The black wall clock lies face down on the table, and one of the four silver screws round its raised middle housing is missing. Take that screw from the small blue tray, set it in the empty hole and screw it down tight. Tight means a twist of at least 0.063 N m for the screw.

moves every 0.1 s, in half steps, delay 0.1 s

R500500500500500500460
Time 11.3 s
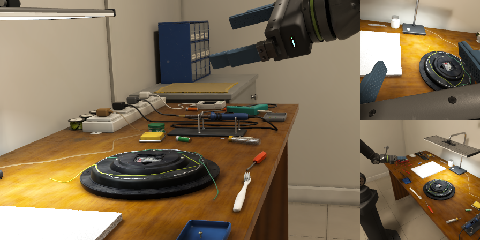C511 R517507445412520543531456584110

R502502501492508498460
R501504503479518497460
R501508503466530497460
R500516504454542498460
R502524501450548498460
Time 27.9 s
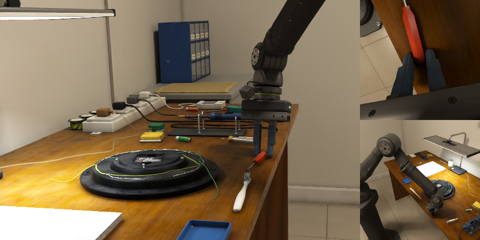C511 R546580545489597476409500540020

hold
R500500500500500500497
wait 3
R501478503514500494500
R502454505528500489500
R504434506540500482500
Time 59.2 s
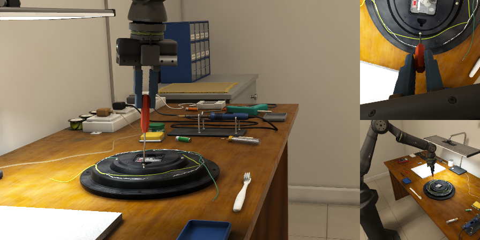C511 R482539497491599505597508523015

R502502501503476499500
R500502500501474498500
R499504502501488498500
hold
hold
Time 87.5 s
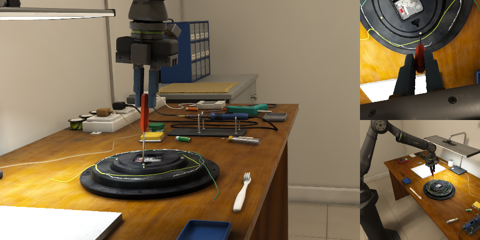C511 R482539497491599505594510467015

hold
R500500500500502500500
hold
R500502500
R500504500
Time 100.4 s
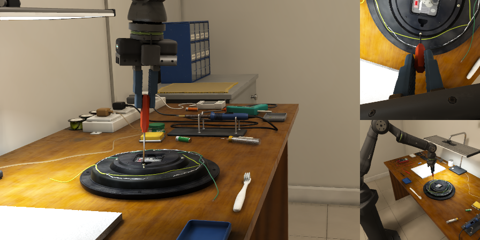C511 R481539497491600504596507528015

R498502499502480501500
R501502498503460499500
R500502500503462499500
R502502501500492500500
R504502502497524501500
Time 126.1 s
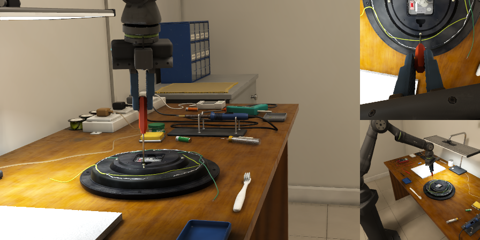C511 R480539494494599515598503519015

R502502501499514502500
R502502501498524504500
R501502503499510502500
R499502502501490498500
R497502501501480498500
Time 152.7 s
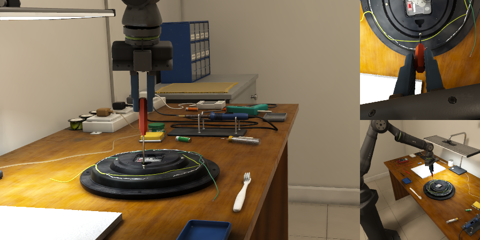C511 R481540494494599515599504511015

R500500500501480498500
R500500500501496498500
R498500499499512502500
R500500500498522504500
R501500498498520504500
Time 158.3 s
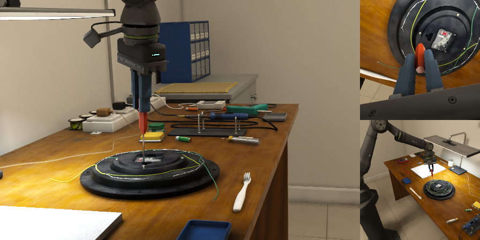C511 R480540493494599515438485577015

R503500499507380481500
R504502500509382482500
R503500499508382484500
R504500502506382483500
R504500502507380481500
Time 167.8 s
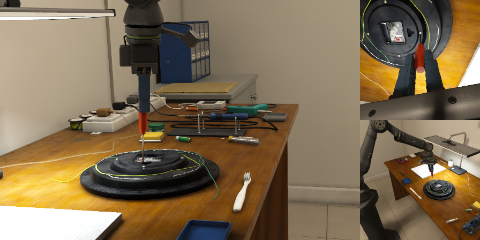C511 R481540493494599514520515403015

R499498502509382482500
R498500504506382483500
R497502501506378483500
R497502501508382484500
R496500498508388484500
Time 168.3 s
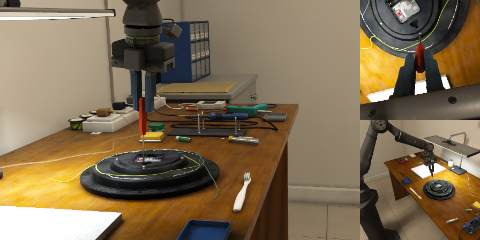C511 R481540494494599514595510472015

R497500501505428489500
R497500501502474496500
hold
R500500500500498500500
hold
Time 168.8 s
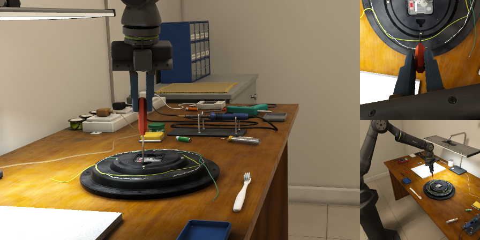C511 R480540494494599515599504514015

hold
R501502498
R501504498500502500500
R502504501499510502500
R502502501499516502500
R502502501500504500500
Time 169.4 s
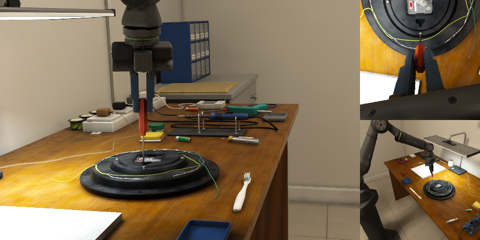C511 R481541494494599514599504512015

R500502500501488498500
R502502501502478496500
R499502502502480496500
R499502502501494498500
R498502499499512502500
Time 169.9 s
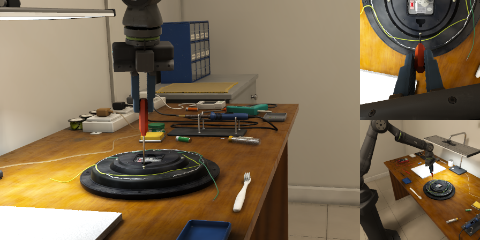C511 R481541494494599515598503520015

R501500498498522504500
R501500498498520504500
R501500498499504502500
R500500500499488497500
R500500500500478496500
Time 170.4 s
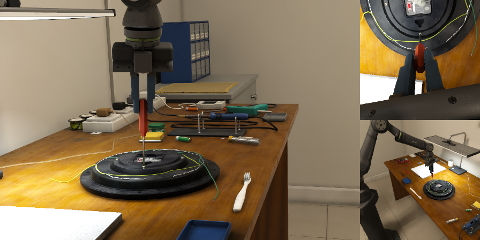C511 R481541494494599515599505509015

R501500503500480496500
R500498500500496500500
R499498502499512502500
R498500499499522502500
R499500497499520502500
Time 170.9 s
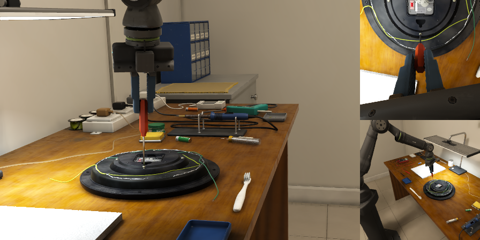C511 R481541494494599514599504516015

R501500498500504500500
R501500498500488500500
hold
hold
R500500500
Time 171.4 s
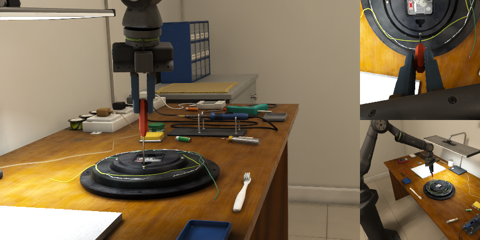C511 R481541494494599515599504514015

hold
R500502500497506501500
R502502501497546507500
R503502499494592513500
R503502499492618516500
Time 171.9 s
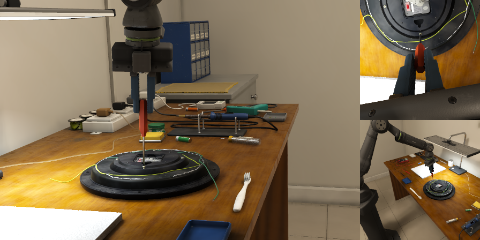C511 R481541494494599515600507493015

R503504499491622518500
R504504497491618518500
R502504496491618518500
R500504496492620516500
R499504497491622518500
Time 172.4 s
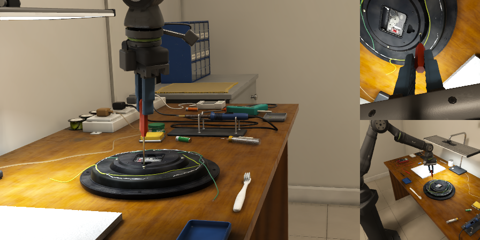C511 R482541493494599515539516409015

R499504497491620518500
R501504498491622518500
R499504497493622519500
R499504497493620519500
R496502498491622518500
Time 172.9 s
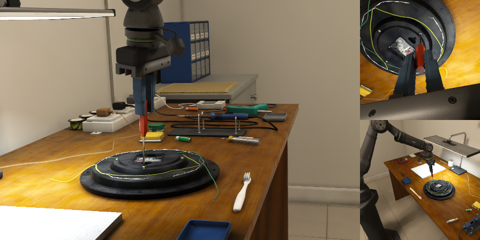C511 R481541493494599515437508422015

R498502499491622518500
R498502499491622518500
R498502499493620519500
R497502501491622518500
R497502501492622516500
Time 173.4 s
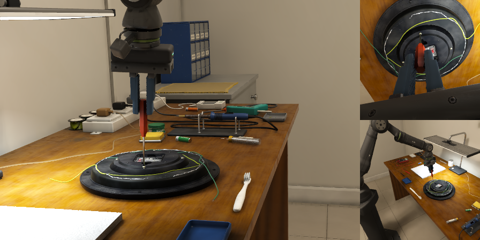C511 R481541492494599515402491519015

R496502503492622516500
R497502501492622516500
R498502504491624518500
R499502502492614516500
R499502502495574511500
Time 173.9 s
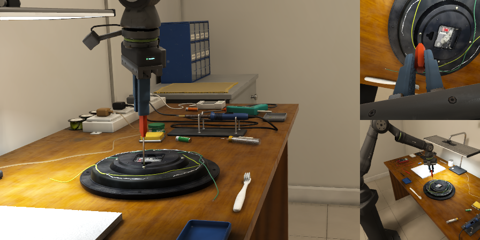C511 R480541493494599514473485595015

hold
R500502500499506502500
hold
hold
R500502500501488498500
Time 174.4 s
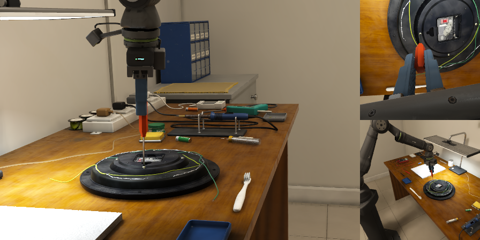C511 R480541493494599515496485599015

R500500500502480496500
R500496500
R500492500499486497500
R500492500502452492500
R501496498506410487500
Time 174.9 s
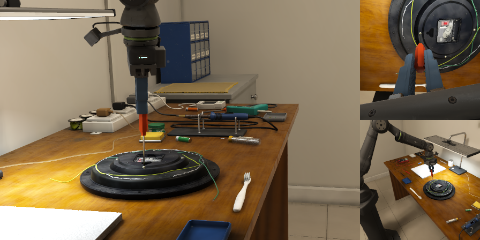C511 R480540493494599514481485597015

R502500496508386484500
R502500496508384484500
R501500498506384483500
R503500499506382483500
R504500502506380483500
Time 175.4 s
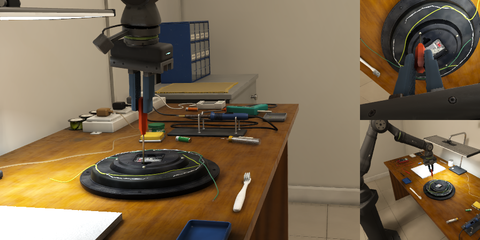C511 R480540492494599514407490535015

R504500502508380484500
R504500502508384484500
R503500499509382482500
R502500501509382482500
R502500501507380481500
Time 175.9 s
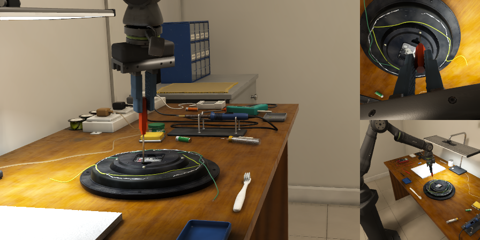C511 R481540493494599515424505435015

R503500504506384483500
R501500503508382484500
R500500504508382484500
R498500504509380482500
R498500504509384482500
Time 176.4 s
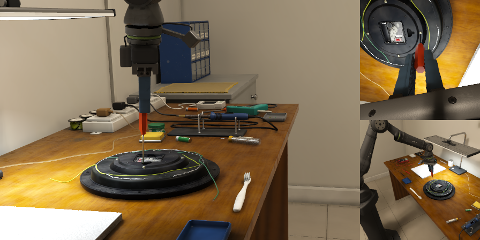C511 R481540494494599514521515403015

R497498501509382482500
R497500501506382483500
R497502501506380483500
R497502501508382484500
R497500501508390484500
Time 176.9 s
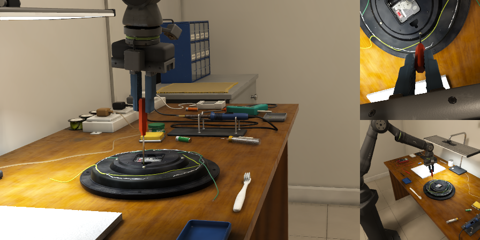C511 R481540494494599514595510472015

R497500501505428489500
R500500500502472496500
R500500500500494500500
hold
hold
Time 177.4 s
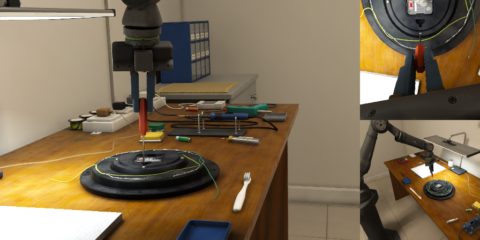C511 R481540494494599514599504515015

R501502498
R501504498500502500500
R501502498499510502500
R500502500499516502500
R500502500500504500500
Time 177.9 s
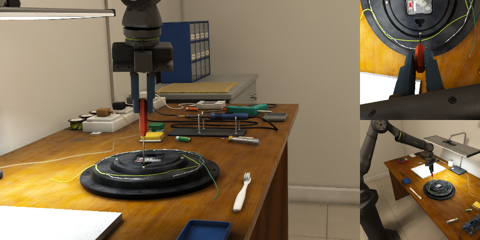C511 R481541494494599515599505510015

R502502501501486498500
R501502503501478498500
R499502502502480496500
R497502501501496498500
R498500499499512502500
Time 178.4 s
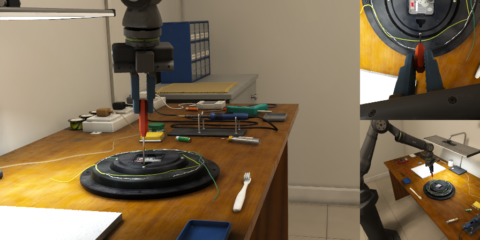C511 R481541494494599515598503521015

R500500500498522504500
R501500498498520504500
R501500498499504502500
R501500498501486498500
R500498500500478496500
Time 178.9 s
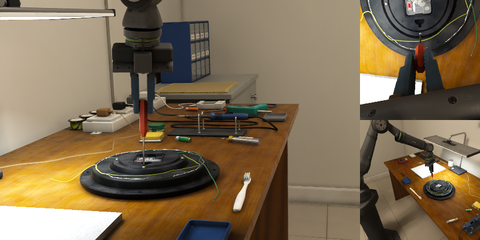C511 R481541494494599515599505511015

R501498503499480497500
R499500502498496499500
R500500500499512502500
R499500497499522502500
R499500497498520504500
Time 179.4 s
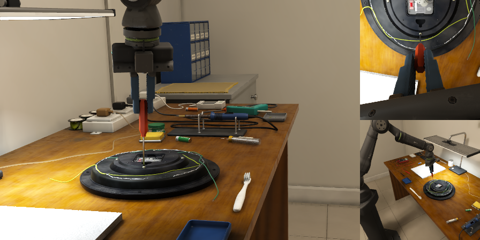C511 R481541494494599514599504515015

R499502497500506500500
R501502498501490498500
R500502500501488498500
R502500501498494499500
hold
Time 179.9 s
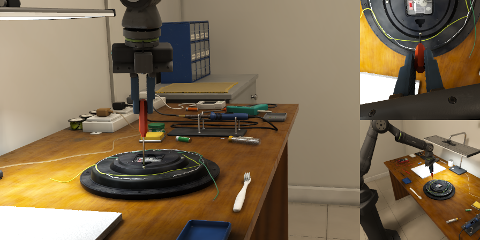C511 R481541494494599515599504514015

hold
R503502499497548507500
R503502499493596514500
R503502499492618516500
R503502499492618516500
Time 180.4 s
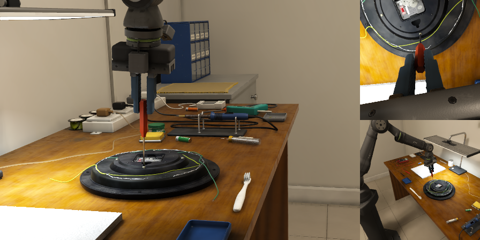C511 R481541494494599515595510472015

R503504499491620518500
R503504499491620518500
R501504498491622518500
R502504496491624518500
R499504497492622516500
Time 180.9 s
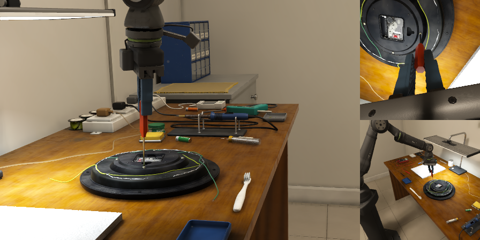C511 R482541493494599514518515403015

R499504497492620516500
R499504497492622516500
R499504497493624519500
R498504499494620517500
R498502499491622518500
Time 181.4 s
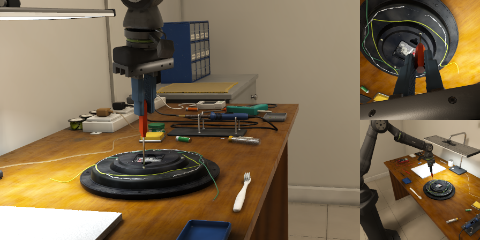C511 R481541493494599515421504439015

R497502501491620518500
R497502501491622518500
R497502501492620516500
R497502501494622517500
R497502501494622517500
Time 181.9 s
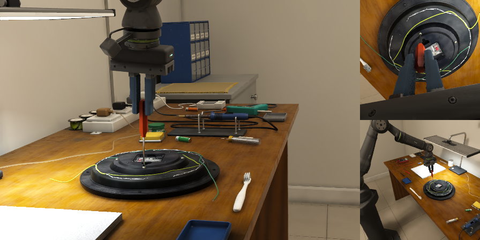C511 R480541493494599514409489541015

R499502502492618516500
R500502504491622518500
R501502503492612516500
R499502502496574509500
R500502500498530504500
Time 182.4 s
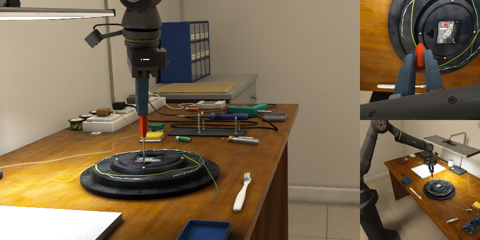C511 R480541493494599514489485598015

hold
hold
R500502500499490497500
R500500500500482496500
R498496499502484496500
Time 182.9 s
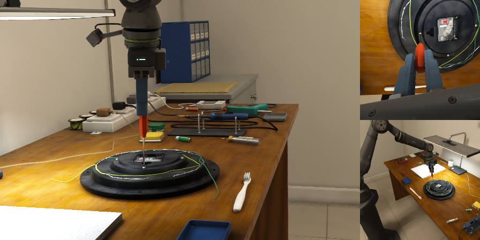C511 R480541493494599514491485598015

R500492500501486498500
R500492500503452493500
R501496498504410487500
R500500496506388483500
R501500498508384484500
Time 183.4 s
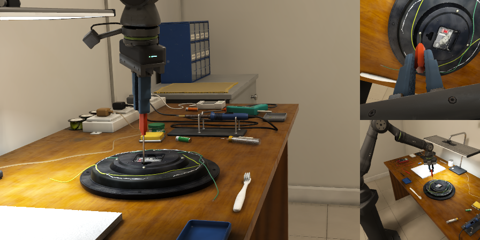C511 R480540493494599514447485583015

R503500499508380484500
R503500499508382484500
R503500499507382481500
R503500499507382481500
R504500502506384483500
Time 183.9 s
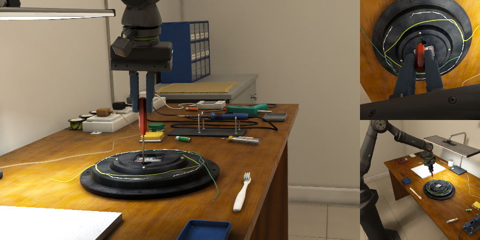C511 R481540492494599514400495493015

R504500502508382484500
R502500501508380484500
R502500501509380482500
R501500503507380481500
R501500503507382481500
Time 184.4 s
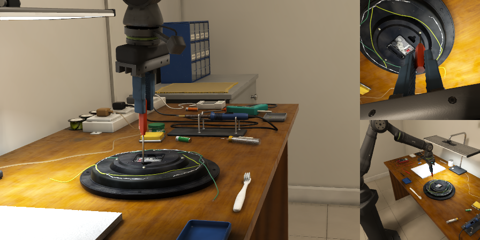C511 R481540493494599515458511410015

R500500504508384484500
R499498502508380484500
R499498502508382484500
R499500502508382484500
R498502504509382482500
